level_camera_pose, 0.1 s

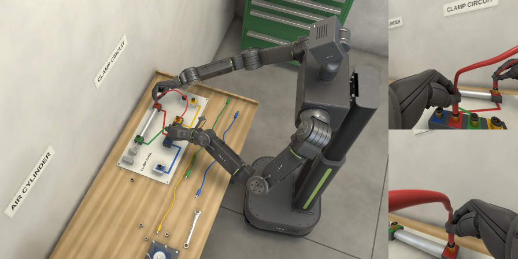R -199 1504 1091, -50 66 -56, -86 -36 35, 0, tips 13 35 105, 20 40 105, 6 47 106, -8 35 48, -18 35 43. L -123 1507 933, -40 66 63, 91 36 20, 0, tips 14 -36 105, 20 -41 105, 6 -46 106, -8 -36 47, -18 -35 43. Base. Camera 1600, -1 85 52, 100 1 0
R450876523450566444414464535000t500500500i500500500m500500500r500500500l500500500 L469877483460566563591536520000t500500500i500500500m500500500r500500500l500500500 B500500500

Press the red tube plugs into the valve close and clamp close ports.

R450880523451567445413465535000t504537478i495484491m497479488r500500499l500501500 L469880483461567563592535520000t503465478i495516491m497520488l501501501
